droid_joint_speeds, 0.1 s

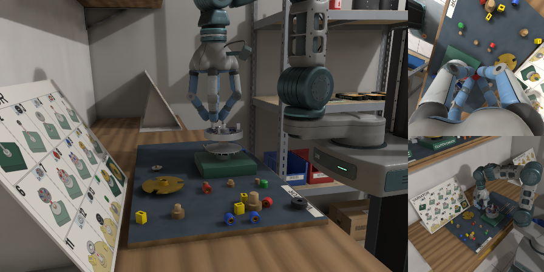R joints 9 -23 -7 114 0 73 33, 506 49 1038, 1 0 -100, 95 -32 1, 16, tips 0 -17 157, 17 0 157, 0 18 158, -18 0 157. Torso joints 572. Base. Camera 693 725 1154, -23 -94 -24, -97 24 -2

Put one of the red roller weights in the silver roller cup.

[0.30, 0.02, -0.16, 0.38, 0.00, -0.23, -0.34, 0.99, 0.000, 0.000, 0.000, 0.000, 0.000, 0.000, 0.000, 0.000, 0.000, 0.000, 0.000, 0.000, 0.000, 0.000, 0.000, 0.00]
